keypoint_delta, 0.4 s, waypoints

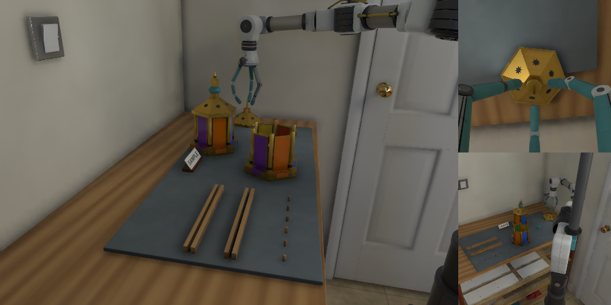R 80 337 1373, 0 100 0, -66 0 75, 46, tips 0 -29 200, 25 15 200, -25 15 199. Base. Camera 441, 1 38 92, 100 -2 0

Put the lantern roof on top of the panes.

R500535500502501497497500504t500501500i500500500m500500500 B500500500
